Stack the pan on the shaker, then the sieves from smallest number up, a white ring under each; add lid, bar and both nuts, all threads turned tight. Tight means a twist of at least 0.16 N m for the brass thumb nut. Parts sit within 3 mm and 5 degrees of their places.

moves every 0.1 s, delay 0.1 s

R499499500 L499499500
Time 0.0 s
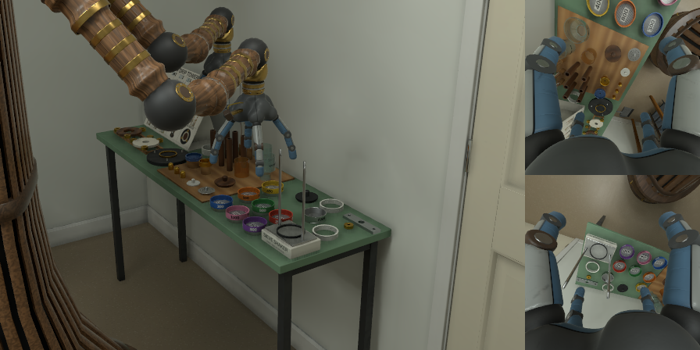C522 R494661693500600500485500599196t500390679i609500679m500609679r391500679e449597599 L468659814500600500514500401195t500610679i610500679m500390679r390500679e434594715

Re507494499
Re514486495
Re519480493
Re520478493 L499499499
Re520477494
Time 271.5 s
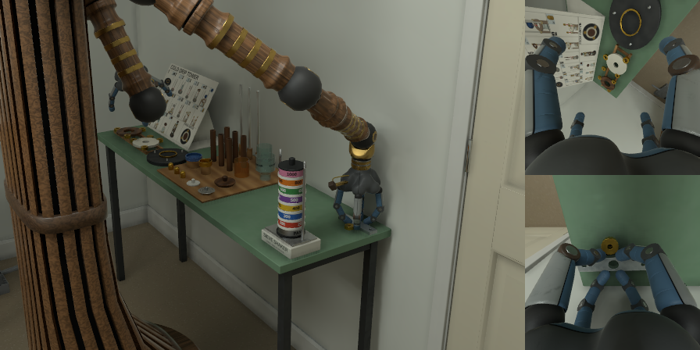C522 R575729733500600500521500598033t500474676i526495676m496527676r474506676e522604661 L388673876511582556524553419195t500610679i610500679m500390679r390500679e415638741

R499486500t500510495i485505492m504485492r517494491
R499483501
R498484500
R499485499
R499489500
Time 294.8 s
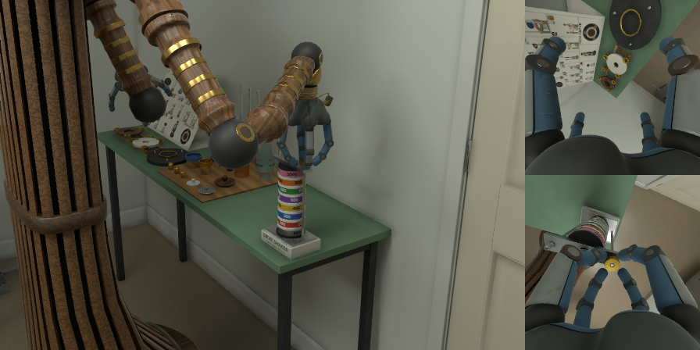C522 R529663689500600499521499402037t500472679i528500679m500528679r472500679e484617599 L389673875511582556524553419195t500610679i610500679m500390679r390500679e415638741

R498499501501463500500
R498499500500454501500e524467484
R499499499500449500500
R499499500501448500500
R499498500501448501500e523464490
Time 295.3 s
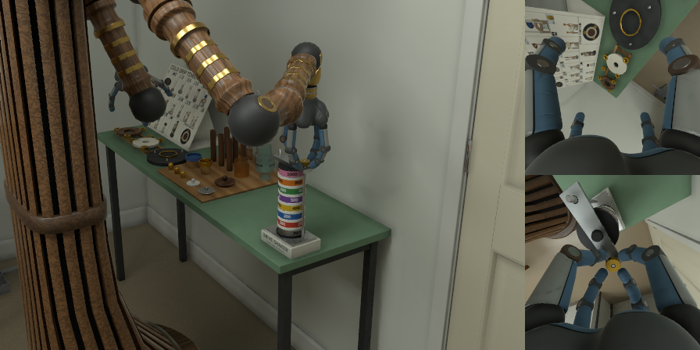C522 R529663689501600500588499453037t500472679i528500679m500528679r472500679e495600591 L388673875511582556524553419195t500610679i610500679m500390679r390500679e415638741

R499498500500449500500
R499499500500452500500
R498499501500456501500
R498499500500457500500e512479499
R499498500500453500500
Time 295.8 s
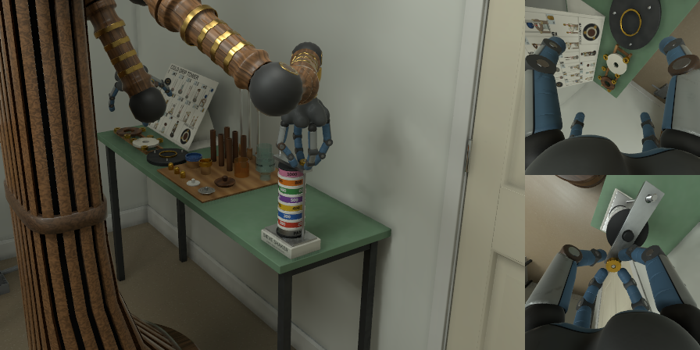C522 R529663689500600500591500540037t500472679i528500679m500528679r472500679e505584588 L388673875511582556524553419195t500610679i610500679m500390679r390500679e415638741

R499499500500449500500
R499499501500448500500
R498499501500448500500
R499498500500448501500
R499498500500449501500e516467507
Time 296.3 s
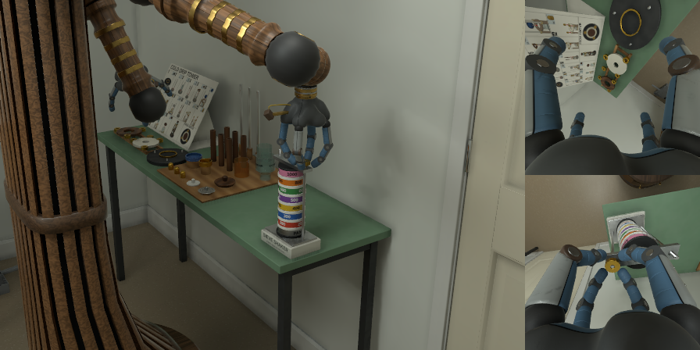C522 R529663689500600500516500599037t500472679i528500679m500528679r472500679e514567590 L388673875511582556524553419195t500610679i610500679m500390679r390500679e415638741

R499499500500450500500
R498499500500450500500
R498499500500450500500
R498499500500451500500e512472509
R499498500500451500500
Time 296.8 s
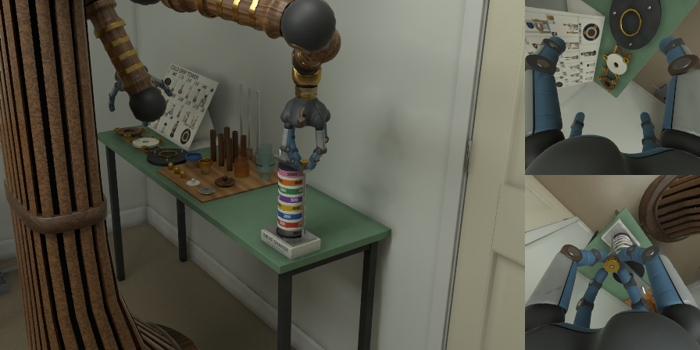C522 R528663689500600500428500570037t500472679i528500679m500528679r472500679e521551594 L388673875511582556524553419195t500610679i610500679m500390679r390500679e415638741

R499498501500451500500
R498499500500451500500
R499499500500450500500
R499499500500450500500e510474516
R499499500500451500500
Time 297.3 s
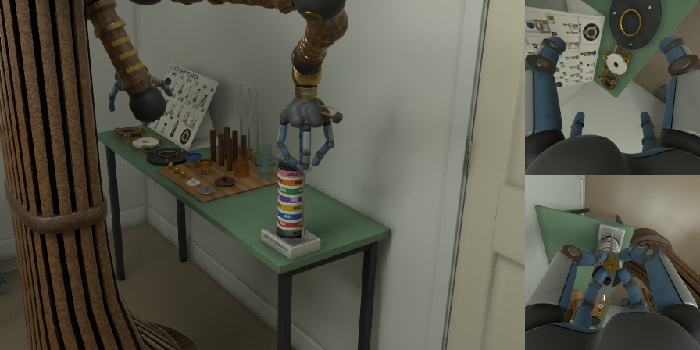C522 R529663689500600500402500482037t500472679i528500679m500528679r472500679e527537601 L388673875511582556524553419195t500610679i610500679m500390679r390500679e415637741

R498499500500451500500
R498499500500451500500t500502500i499500500m500499500r502500500
R499498500500451500500t500505500i496500500m500495500r505500500
R498498500500451500500t500505500i496500500
R499499500500466500500t500505500i495500500m500495500r506500500
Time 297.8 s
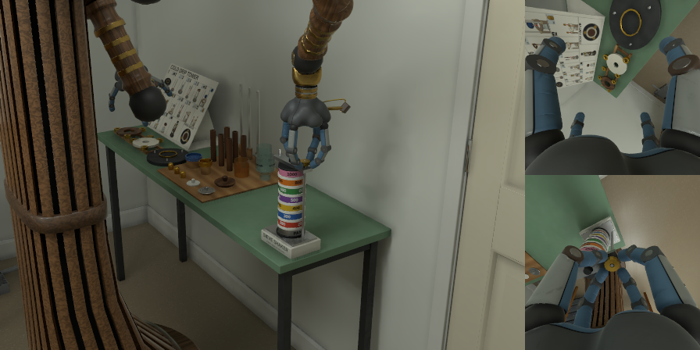C522 R529663689500600500457500410030t500475679i526500679m500525679r476500679e530525610 L388673875511582556524553419195t500610679i610500679m500390679r390500679e415637741

R498499500500486500500t500500499i495500500m500495500r506500500
R498499500t500500499i495500500m500495500r501500499
Rt500505498i495500498m500495498r506500497
R499500500500506500500t500511496i489500493m500490494r512500493
R498499501500514500500t500512495i486500492m500488493r515500493
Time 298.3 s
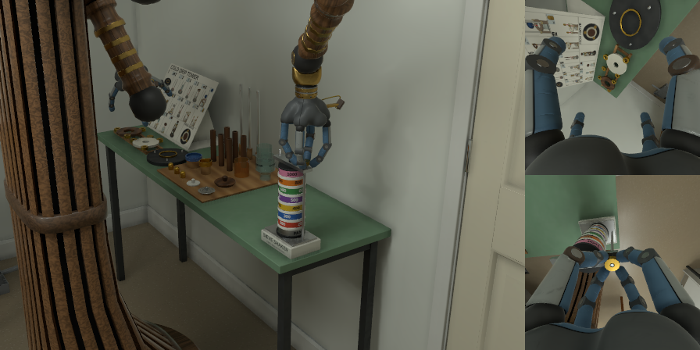C522 R529663689500600500466500406025t500476679i523500679m500521679r478501679e531524610 L388673875511582556524553419195t500610679i610500679m500390679r390500679e415637741

R498499500500527500500m500488493r514499493e498509494
R499499500500541500500i486500493
R499499500500548500500t500512494i484500491m499485492r515498492
R499499499500550500500t500513493i482500490m500483490r517498490
R498499499500550500500t500514493i481499490m500482490r518498490
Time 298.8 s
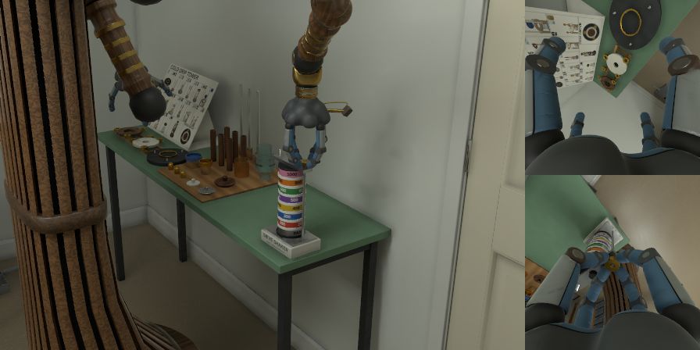C522 R529663690500600500411500455024t500477679i523500678m500521678r479501679e528533603 L388673875511582556524553419195t500610679i610500679m500390679r390500679e415638741

R498499499499550500500i482499490
R498498499499550500500m501483490
R498498499499550500500e493521489
R498499499500550500500
R498499499500550500500
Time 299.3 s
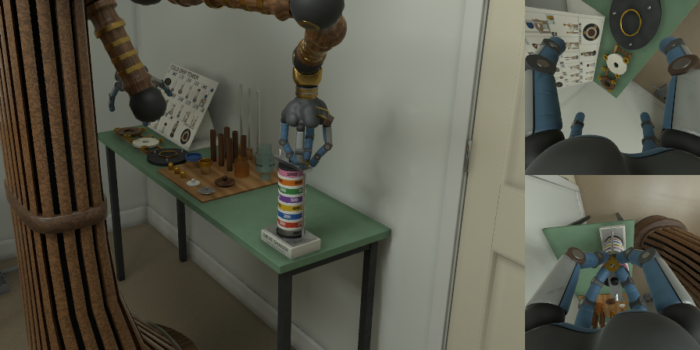C522 R529663690500600500412500547024t500478679i522500678m500521678r479500679e523547596 L388673876511582556524553419195t500610679i610500679m500390679r390500679e415638741

R498498499499550500500
R498498499499550500500
R498498499499549500500e490525492
R497498499500549500500
R497498499500550500500
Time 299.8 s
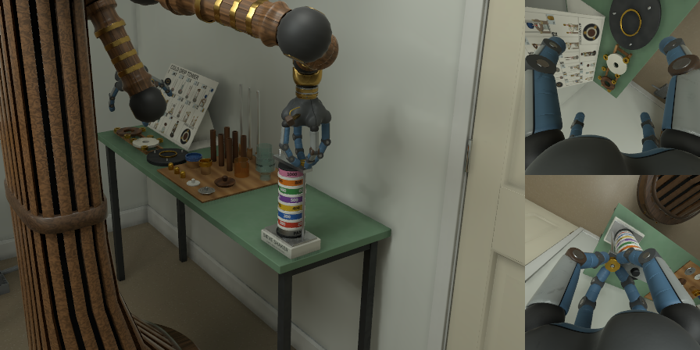C522 R529663690500600500487500599024t500478679i522501678m500522678r479501679e516562590 L389673875511582556524553419195t500610679i610500679m500390679r390500679e415638741

R497498499500550500500i482497490m502481489r519498489e488528497
R497498499500550500500
R497498500500551500500
R497498500500552500500e485532500
R497498500500552500500
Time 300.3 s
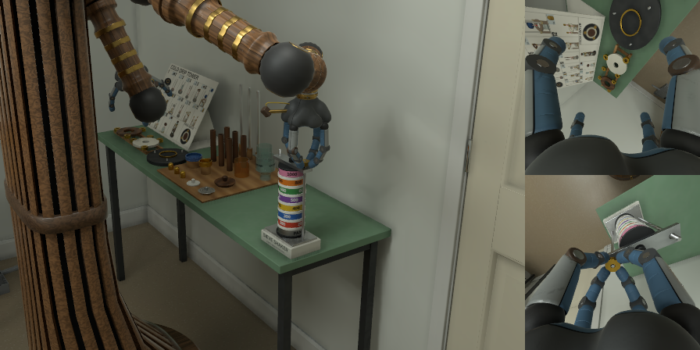C522 R529663689500600500575499566024t500478679i523500678m500522678r479501678e507579588 L389673875511582556524553419195t500610679i610500679m500390679r390500679e415638741

R497498500500552500500
R497498500500552500500e482533505
R497498500500552500500
R497498500500552500500
R498498500500552500500r517496491e480535511
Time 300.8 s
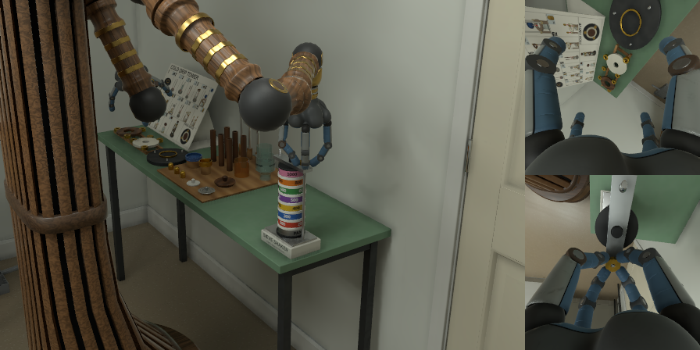C522 R529663689500600500596500472024t500478679i523500678m501522678r480502678e496599590 L388673875511582556524553419195t500610679i610500679m500390679r390500679e415638741

R498498501499553500500
R498498501499553500500
R498498501500552499500e477535518
R498498500500552499500t500511495i484499492m500485493r514498493
R498498500499552500500t500504498i494500497m500494497r506499497e476533524
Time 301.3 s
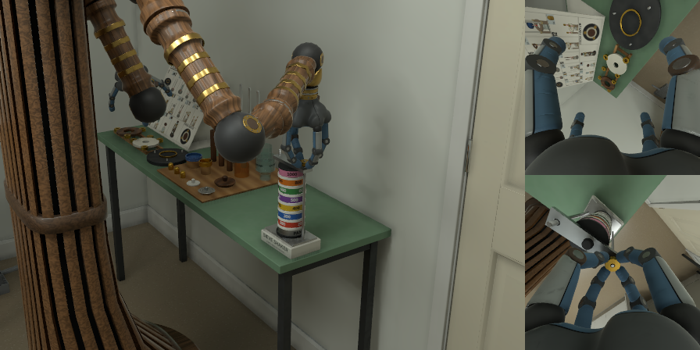C522 R529663689500600501527501404024t500477679i523500678m501521678r479500678e482619599 L388673875511582556524553419195t500610679i610500679m500390679r390500679e415638741

R498498500499550500500t500500499i501500500m500501500r499500500
R498498500499532499500t500499500i501500500m500502500
R499498500499511499500t500499500i501500500m500502500r499500500
Rt500499499i502500499m500502499r498500499
Rt500497499i504500499m500504500r496500499
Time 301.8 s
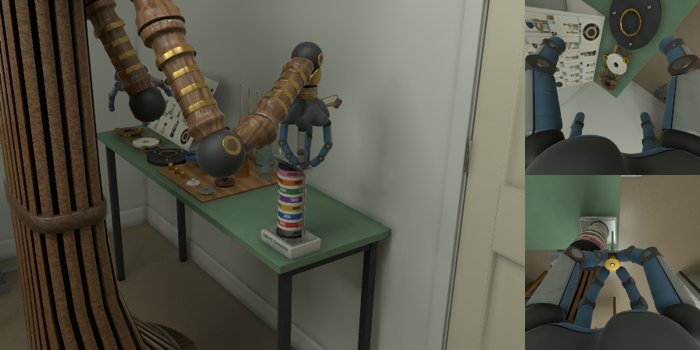C522 R529662689500600500479500402030t500474680i526499679m501524678r477501679e475628607 L388673875511582556524553419195t500610679i610500679m500390679r390500679e415638741

Rt500497499i503500500m500503500r496500499
R498499501i501500500r498500500
R498500501500493500500m500501500r498500500
R498500501500484500500m499501501r498499501e511488490
R499500500500469500500m499502501
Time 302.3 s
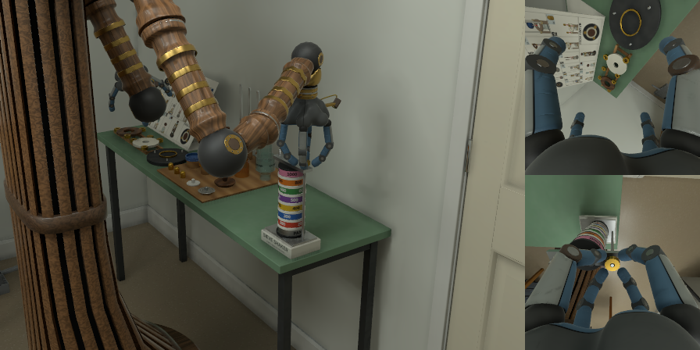C522 R529663689500600500490500400036t500471679i528499678m501527678r473501678e477625605 L388673875511582556524553419195t500610679i610500679m500390679r390500679e415638741

R499499500500455500500i500501501e525470477
R499499500500449500500
R498499500501448500500e526464480
R498499500501448501500
R498498500500448501500e526463486
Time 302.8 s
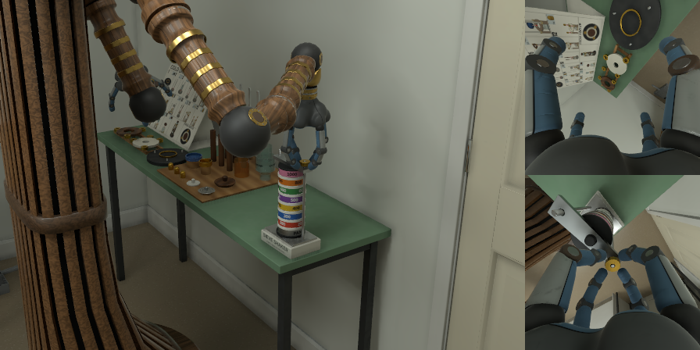C522 R529663689500600499575499434037t500471679i528500679m500528679r472500679e491607594 L389673875511582556524553419195t500610679i610500679m500390679r390500679e415638741

R498498500500449500500
R499499501501449500500e523463491
R499499501501448501500
R499499500500448501500
R498499500500448500500
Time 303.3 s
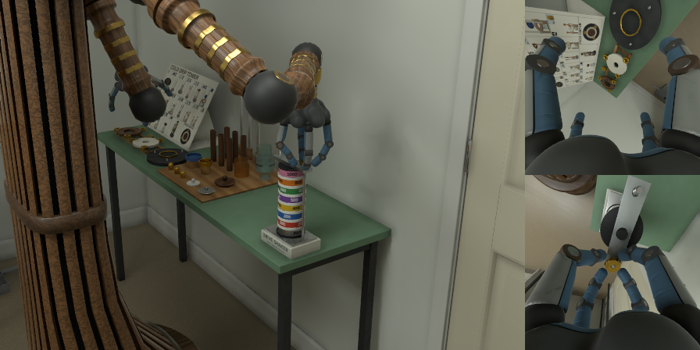C522 R529663689500600499596500527037t500471679i528500679m500528679r472500679e504587589 L388673875511582556524553419195t500610679i610500679m500390679r390500679e415638741

R499498500500448500500e519465499
R499498500500448500500
R499499500500448500500
R498499500500448500500e517468505
R498498500500449501500
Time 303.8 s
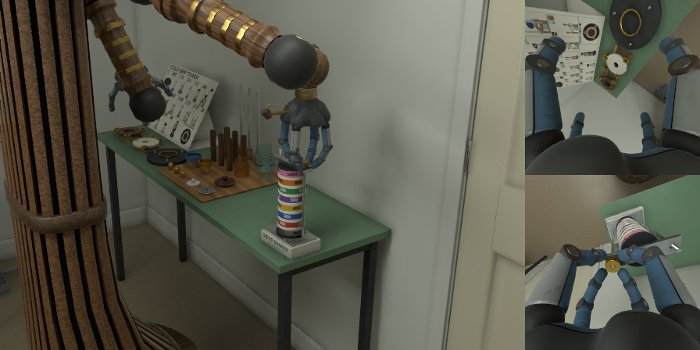C522 R529663689501600499529500596037t500471679i528500679m500528679r472500679e513568590 L388673875511582556524553419195t500610679i610500679m500390679r390500679e415638741

R499498501500450501500
R499499500500450500500
R499499500500450500500e513471508
R498499500500451500500
R498499501500451500500
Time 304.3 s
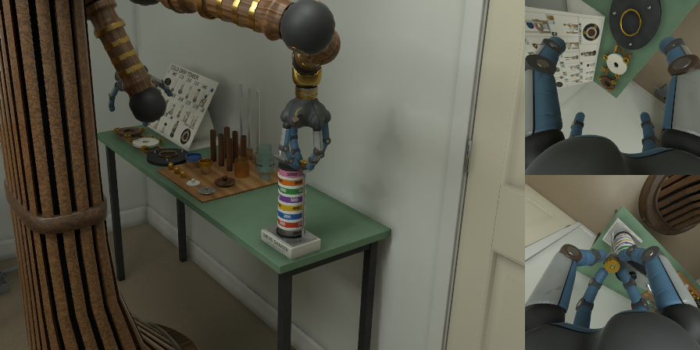C522 R529663689500600500438500579037t500471679i528500679m500528679r472500679e521552594 L388673875510582556524553419195t500610679i610500679m500390679r390500679e415638741

R498499500500450500500e511473511
R499498500500450500500
R499498500500451500500
R498499500500451500500
R499499500500451500500e509475515
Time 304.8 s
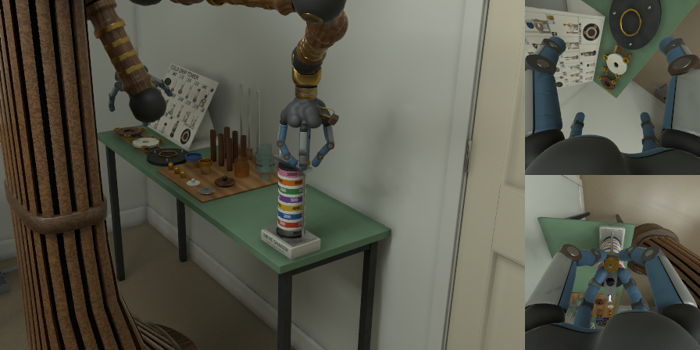C522 R529663689500600500400500495037t500471679i528500679m500528679r472500679e526539600 L388673875511582556524553419195t500610679i610500679m500390679r390500679e415638741

R499499501500451500500
R499499501500451500500
R498499500500450500500t500504500i495500500m500495500r504500500
R498498500500450500500i494500500r505500500
R499498500500457500500t500504501i494500500m500494500r505500500
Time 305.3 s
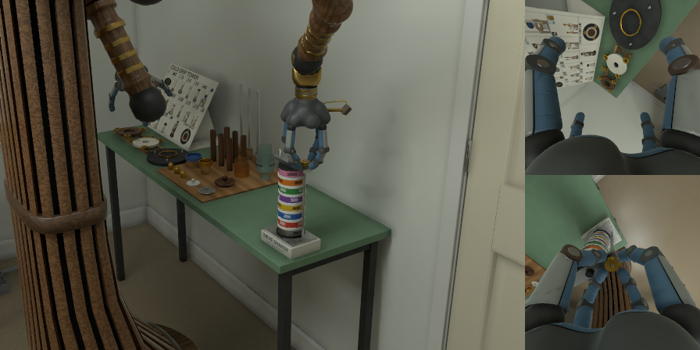C522 R529663689500600500446500416031t500474679i525500680m500525679r475500679e530526609 L388673875511582556524553419195t500610679i610500679m500390679r390500679e415638741

R498499500500476500500t500504500i493500499m500494500r505500500
Rt500505500i499500499m500494500r505500500
Rt500502499i496499498m500498499r502500499
R498500500500503500500t500507496i488499494m500491494r509500495
R498500500500509500500t500512493i481499490m500484490r515500491
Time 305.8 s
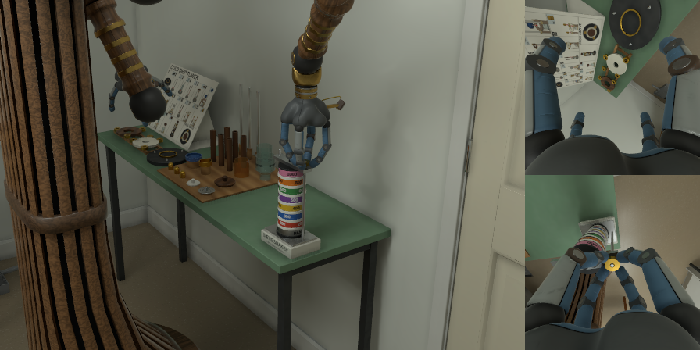C522 R529663689500600500464500407025t500476679i523500680m500521679r478500679e531524611 L388673875511582556524553419195t500610679i610500679m500390679r390500679e415638741

R498499501500519500500t500513493i479500489m500482490r518501490e499507495
R498499500500534500500t500511494i482500491m499485492r515500492
R498498500500546500500t500513494i480501489m499483491r517499491
R498498500500550500500t500513493i479501489m499482490r518499490e495520487
R499499500500550500500
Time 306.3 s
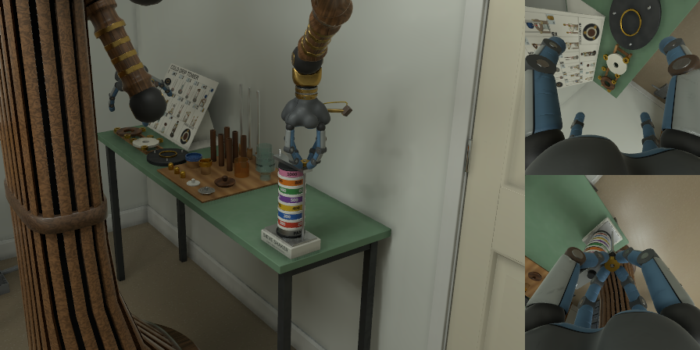C522 R529663689500600500414500450024t500477679i522500679m500520678r479500678e528532605 L388673875511582556524553419195t500610679i610500679m500390679r390500679e415637741

R499499500500550500500
R498498500500550500500
R498498500500550500500
R498499500500550500500e493522491
R498498500499550500500
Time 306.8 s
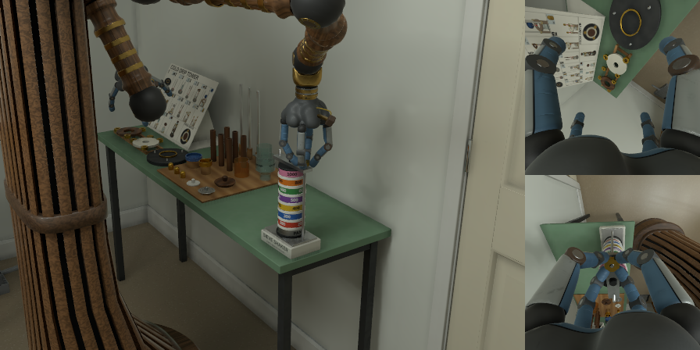C522 R529663690500600500409500542023t500478679i521501679m499520678r478500679e524545597 L389673875511582556524553419195t500610679i610500679m500390679r390500679e415638741

R498498499499549500500
R498498499500549500500
R498498499500550499500
R498498499500550500500
R498498499500550500500i481499489m502481489
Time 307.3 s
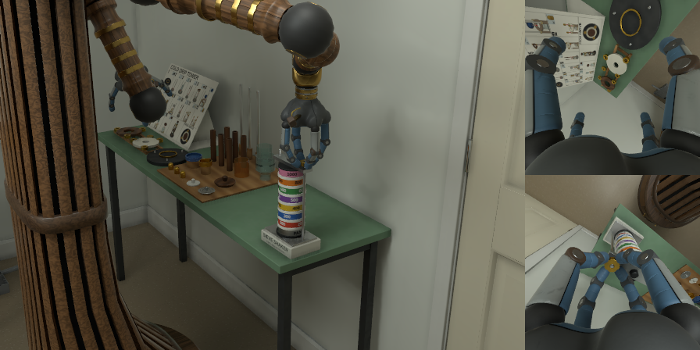C522 R529663690500600500482500598023t500478678i521501679m499521679r478500679e517560591 L388673875511582556524553419195t500610679i610500679m500390679r390500679e415638741

R498498499499550500500e489527496
R498498499499550500500
R498498499500550500500
R498498499500551500500
R497498499500552500500e485530500
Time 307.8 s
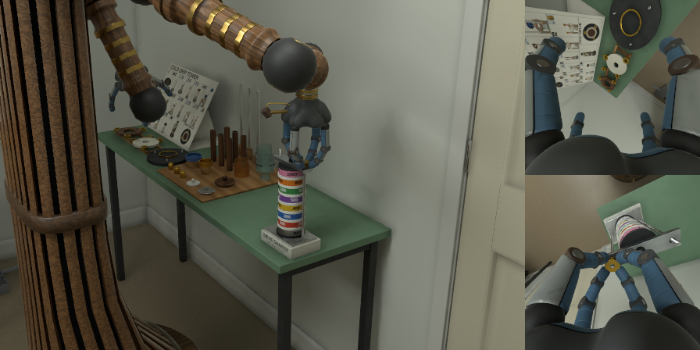C522 R529663690500600500571500571023t500478678i521501679m500521679r479501678e508577588 L388673875511582556524553419195t500610679i610500679m500390679r390500679e415638741

R497498499499553500500
R497498500499553500500
R497498500500552500500
R497498500500552500500i479500489m499480489r518497490e480535507
R497498500499552500500
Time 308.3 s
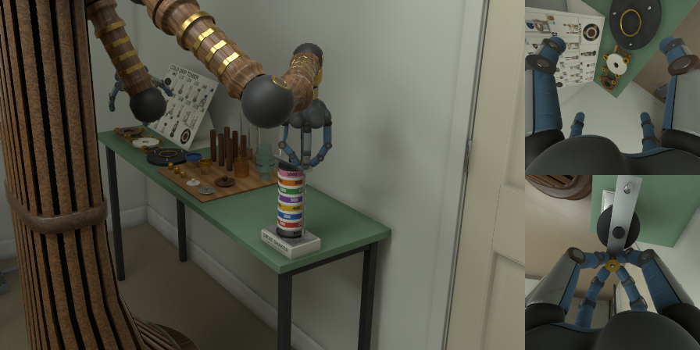C522 R529663689500600501598500478023t500478678i522500679m501521679r479501678e497596590 L389673875511582556524553418195t500610679i610500679m500390679r390500679e415638741

R497498500499552500500
R497498500500552500500e478535514
R497498500500553499500
R498498500499553500500
R498498500499552500500t500507497i488501494m499489495r510499495e477534524
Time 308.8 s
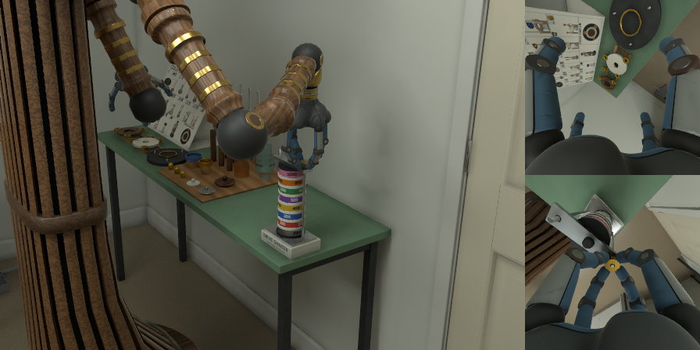C522 R529663689500600500533501406023t500477679i522500679m501520678r479500678e484617598 L388673875511582556524553419195t500610679i610500679m500390679r390500679e415638741

R498498501499552500500t500501500i499500500m500499500r501500500
R498498501499542500500t500500499i501500500m500501500r499501500e480526523
R498498500500521499500t500499499i502500499m500502499r499500499
R498499500499505499500t500499499i502501499m500502499r498500499
Rt500498500m500503500r498500500
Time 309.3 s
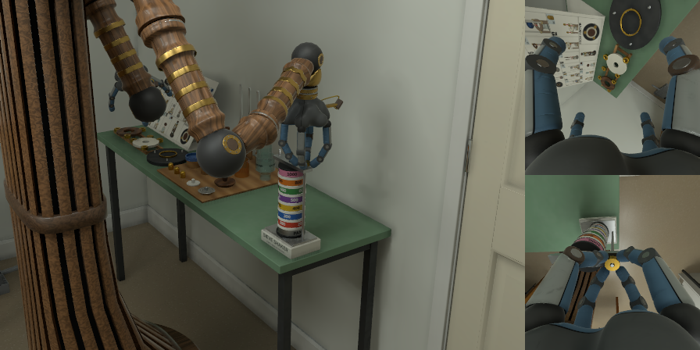C522 R529663689500600500475500403028t500475679i525500679m501523678r477500678e475627607 L388673875511582556524553419195t500610679i610500679m500390679r390500679e415638741

Rt500497499i503501500m500504500r496500500
R499499501500500500500t500497500r497500500
R499499501500497500500t500499500i503500500m500503500r497500500
R498500500500489500500
R498500500500477500500m499502500e513485486
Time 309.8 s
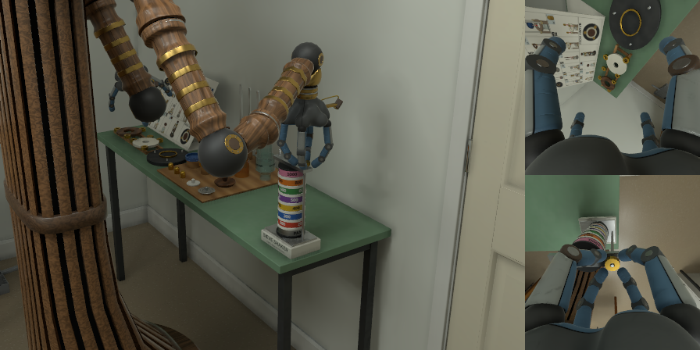C522 R529663689500600499483499402036t500472678i528501679m501527678r473500678e477626606 L388673875511582556524553419195t500610679i610500679m500390679r390500679e415638741

R499499500500462500500
R500499500500451500500e527467477
R499499500501448500500
R498499500501448500500e526463481
R498499500500448500500i499500499
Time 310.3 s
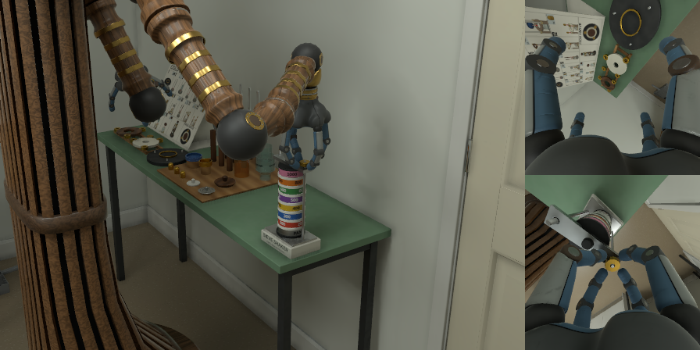C522 R529663689501600499565499424037t500472678i529500679m500528678r472500678e490609594 L389673875511582556524553419195t500610679i610500679m500390679r390500679e415638741

R499498501500448501500
R499498501501449501500e524463490
R499499500501449500500
R498499499500448500500
R498498500500448501500
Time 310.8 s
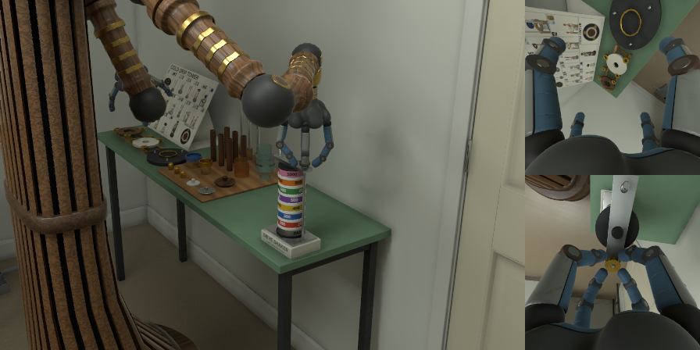C522 R529663689501600500599500513037t500472678i528500678m500528678r472500678e502589589 L388673875511582556524553419195t500610679i610500679m500390679r390500679e415638741

R499499501500448501500e521465499
R499499501500448500500
R499499500500448500500
R498499500500448500500e517467504
R499498500500448500500
